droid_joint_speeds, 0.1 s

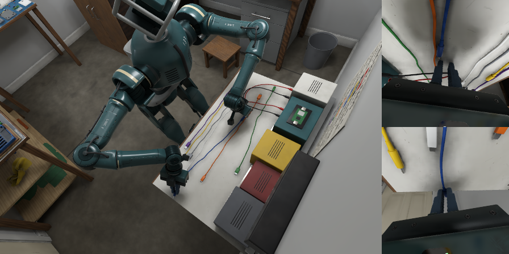R joints 102 79 -124 124 -125 84 -57, 368 -431 34, 15 -44 -89, 95 32 0, 9. L joints 96 9 -119 98 -93 88 -10, 411 92 15, 8 46 -89, -99 15 -1, 13. Torso joints 343. Base. Camera 671 -477 982, -40 31 -86, 80 59 -15

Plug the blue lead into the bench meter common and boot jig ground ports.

[-0.01, -0.02, 0.00, -0.03, 0.01, -0.01, -0.01, 1.00, -0.04, -0.06, 0.03, -0.27, 0.02, -0.02, -0.20, 0.85, 0.000, 0.000, 0.000, 0.00]
